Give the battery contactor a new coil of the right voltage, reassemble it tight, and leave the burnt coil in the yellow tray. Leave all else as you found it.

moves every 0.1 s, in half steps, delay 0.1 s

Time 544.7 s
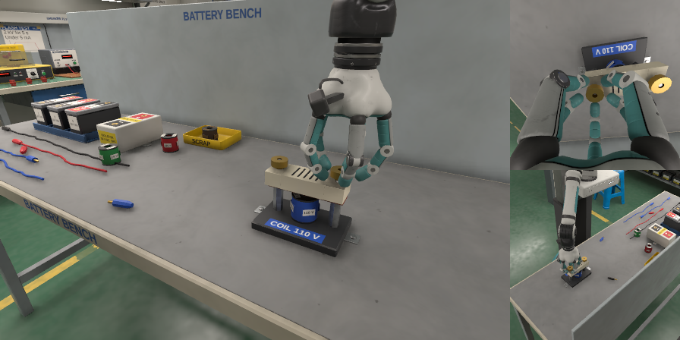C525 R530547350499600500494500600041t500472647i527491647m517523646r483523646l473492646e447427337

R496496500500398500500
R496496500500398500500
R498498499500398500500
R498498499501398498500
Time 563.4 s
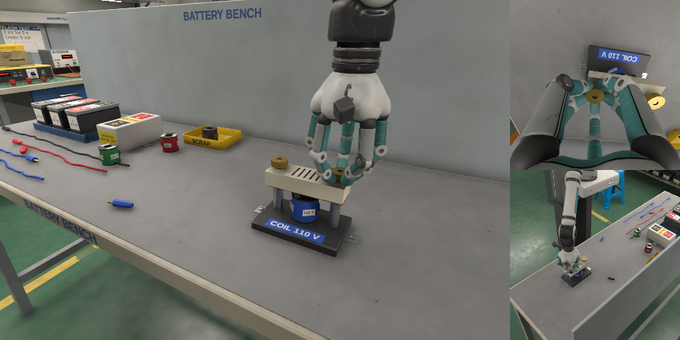C525 R530548350500600500485500599022t500481645i519494646m512515646r489515645l481494646e448428337

R497494501500604500500
R497494501500606500500
R497494501500606500500
R496494500501606498500
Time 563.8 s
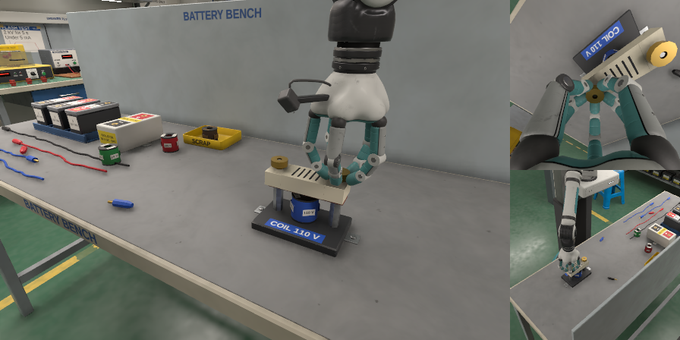C525 R530548350499600500560500580022t500481645i519494646m512515645r488515645l481494646e448427337

R496494498501606498500
R498494499500604500500
R497494501500602500500
R497494501500602500500
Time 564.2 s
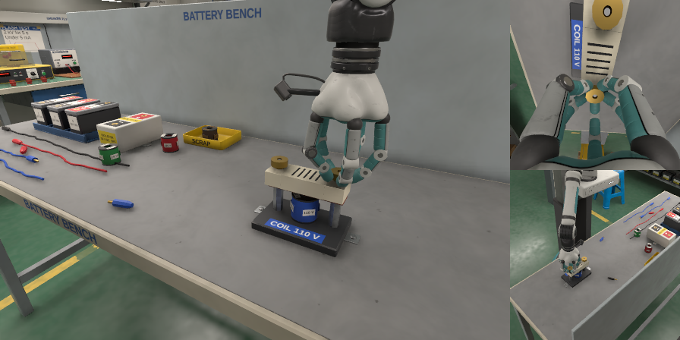C525 R530549350500600500599500512022t500481645i519494646m512516645r488515646l481494646e447427337

R497494501500600500500
R498494499500600500500
R498494499500600500500i481505489l520506488
R498494499500600500500
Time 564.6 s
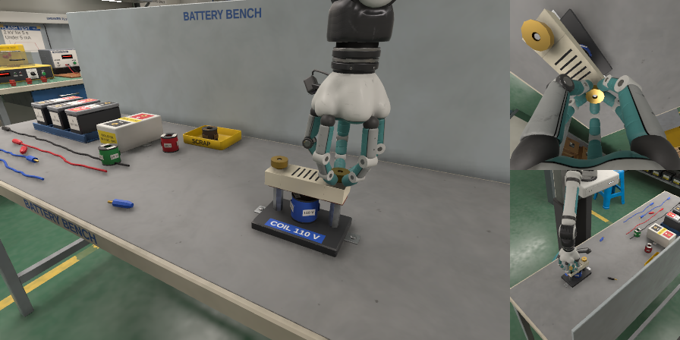C525 R530549350500600500580500439022t500481645i519494646m512516645r488515646l481494646e448427337

R497494501500602500500
R496494500501604498500
R496494500501606498500
R498494499500606500500
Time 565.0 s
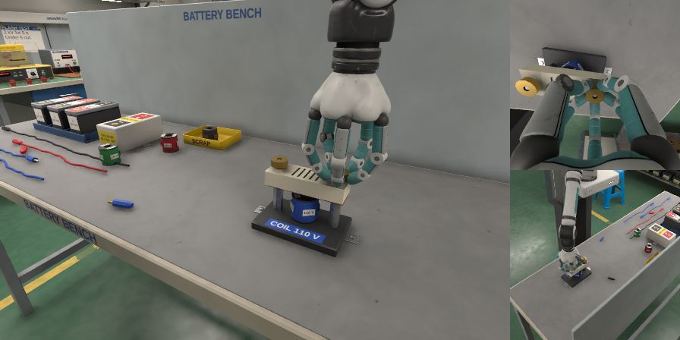C525 R530549350500600500514500401022t500481645i519494646m512516646r489515646l481494646e447427337

R498494499500604500500
R497494501500604500500
R497494501500606500500
R497494501500604500500m486486489l520505488
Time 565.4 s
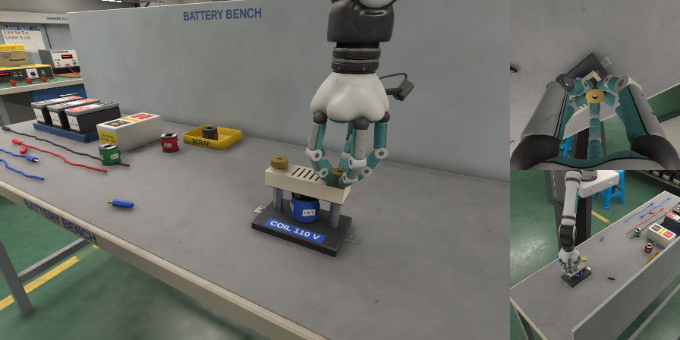C525 R530549350500600500439500421022t500481645i519494646m512515646r489515646l481494646e448427337

R496494500500574500500
R496494500500532500500
hold
hold
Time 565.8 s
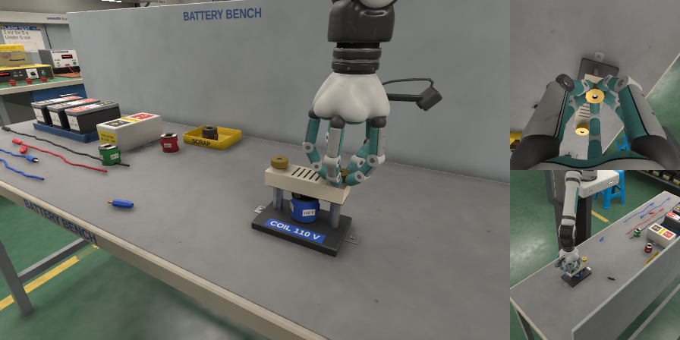C525 R530549350500600500407500464022t500481645i519494646m512515646r489515646l481494646e448427337

R497494501500498500500t500508496i487503493m490491493r507491494l514504493
R497494501500496500500t500502499i497501499m498498499r502498499l503501499
R497494501500494500500t500499500i501500500m501500500r500501500l499500500
R496494498500490500500
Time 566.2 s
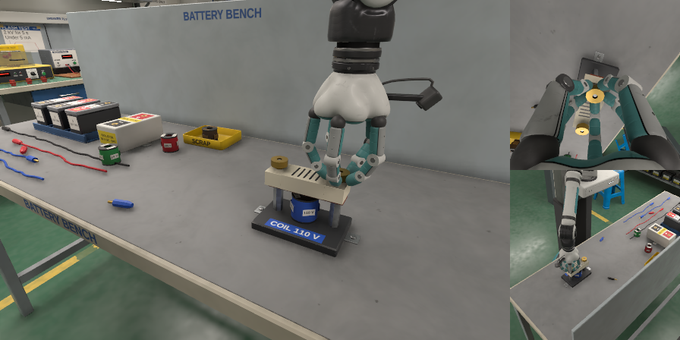C525 R530548350500600500407500462024t500480646i520494647m512516646r488516646l480494646e448427337

R496496498500464500500t500499499m500500499r500500499l499500499
R496496498500434500500i500499499m500501499r500500499
R497498501500414500500t500497500i502498500m502503500r498503500l497499500
R497498501500402500500t500493500i506497499m503505500r496506500l495498500
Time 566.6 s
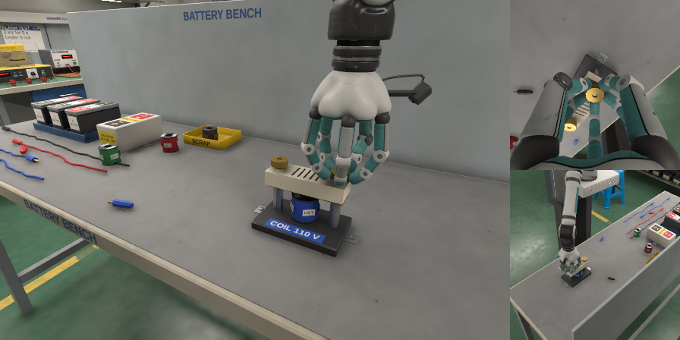C525 R530548350500600500426500432028t500478645i521493646m513517646r486517646l479494646e448427337

R496498498500398500500t500493501i506498500m503505501r496506500l495498501
R496498498501398498500t500496501r498504501
R498498499501396498500
R498496499500396500500
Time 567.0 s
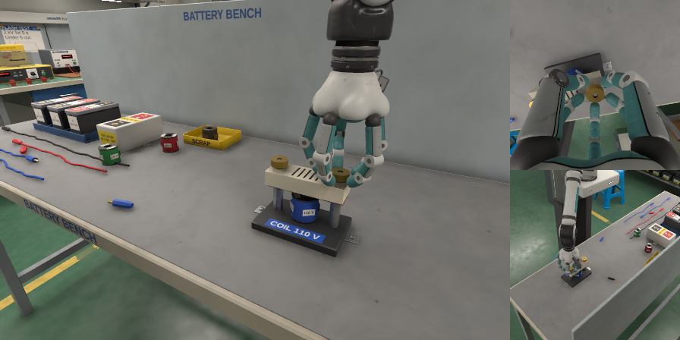C525 R530548350500600500495500400040t500471646i527491646m516522646r483523646l474492646e447427337

R498498499500398500500
R498498499500398500500
R496498500500398500500
R496498500500398500500
